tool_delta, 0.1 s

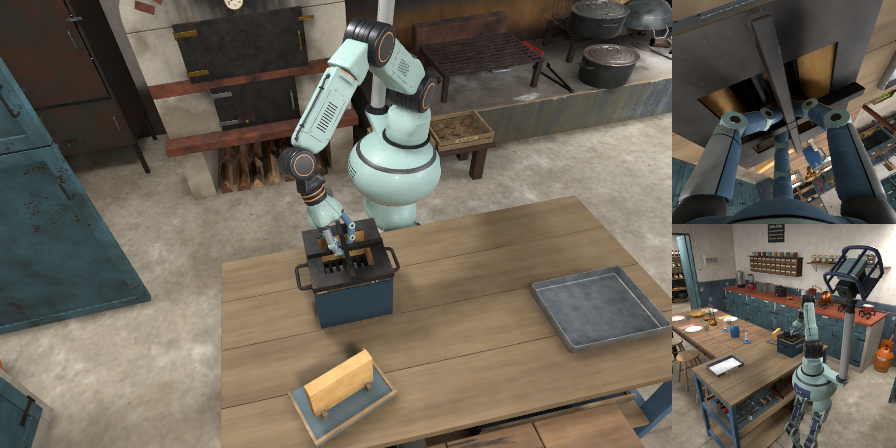R -50 815 759, 35 91 -23, 75 -42 -51, 14, tips 0 -9 145, 16 6 147, -18 6 147. Base. Camera 1006, -6 69 72, 100 8 0

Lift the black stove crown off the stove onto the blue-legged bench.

R502503495500500500506t500522486i466484474m535484474 B500500500
